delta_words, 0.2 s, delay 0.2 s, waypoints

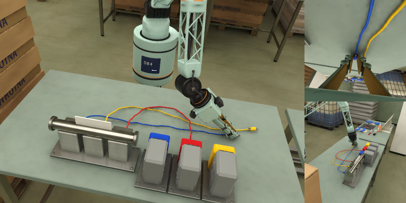R 421 837 801, 70 71 -5, 7 0 100, 16. Camera 866, 4 65 76, 100 -7 0

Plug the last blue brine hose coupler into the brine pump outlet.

R left 2 up 10 close 16
